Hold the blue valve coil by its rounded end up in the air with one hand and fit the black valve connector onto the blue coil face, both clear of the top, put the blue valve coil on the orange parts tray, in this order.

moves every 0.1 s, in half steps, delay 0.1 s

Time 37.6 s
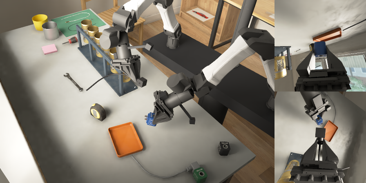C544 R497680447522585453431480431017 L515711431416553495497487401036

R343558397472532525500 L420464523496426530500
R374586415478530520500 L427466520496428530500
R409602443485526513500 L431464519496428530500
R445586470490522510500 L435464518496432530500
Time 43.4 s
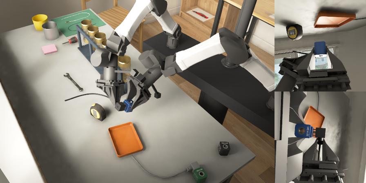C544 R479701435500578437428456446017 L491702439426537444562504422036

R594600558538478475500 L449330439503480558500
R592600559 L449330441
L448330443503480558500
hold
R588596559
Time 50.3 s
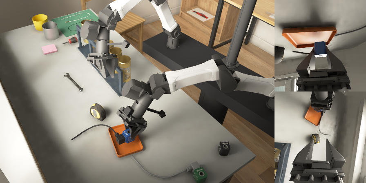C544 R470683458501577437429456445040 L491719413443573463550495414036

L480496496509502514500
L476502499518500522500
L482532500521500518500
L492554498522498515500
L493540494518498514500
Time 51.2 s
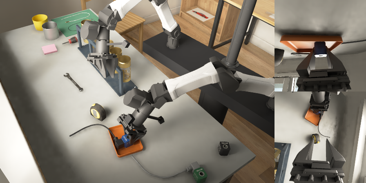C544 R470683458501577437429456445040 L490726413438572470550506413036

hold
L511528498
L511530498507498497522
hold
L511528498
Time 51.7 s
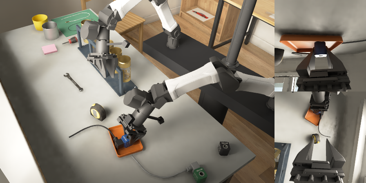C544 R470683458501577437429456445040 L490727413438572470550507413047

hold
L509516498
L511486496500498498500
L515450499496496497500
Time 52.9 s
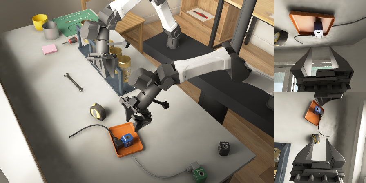C544 R470683458501577437429456445040 L493701415436570468550507414058

hold
hold
hold
hold
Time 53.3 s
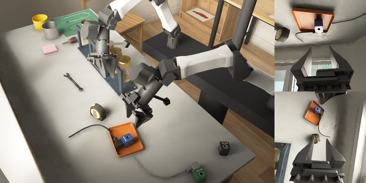C544 R470683458501577436429456445040 L494698415436570469550507414058

hold
hold
hold
hold
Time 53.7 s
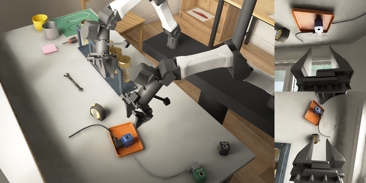C544 R470683458501577436429456445040 L494698415436570469550507414058

hold
hold
hold
hold
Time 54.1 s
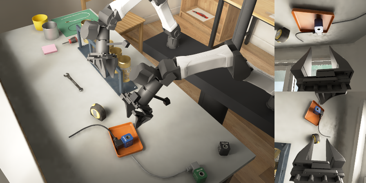C544 R470683458501577436429456445040 L494698415436570469550507414058

done
